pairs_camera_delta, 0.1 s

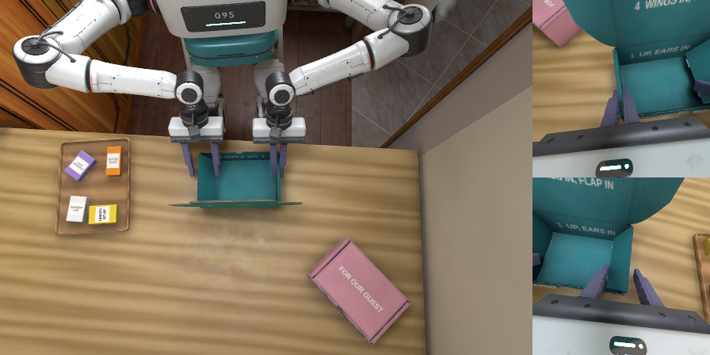R -171 -18 969, 1 71 70, -100 1 0, 58. L 32 -16 972, 1 71 70, -100 2 -1, 9. Base. Camera 983, 1 -22 -98

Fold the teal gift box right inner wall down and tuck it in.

R: position x=-1 y=+0 z=+0 rotation rx=+0.0 ry=-0.3 rz=+0.0 grip=-1 | L: position x=+1 y=+0 z=+0 rotation rx=-0.1 ry=-0.1 rz=-0.1 grip=-9 | base forward=+0 left=+0 turn_left=+0.0
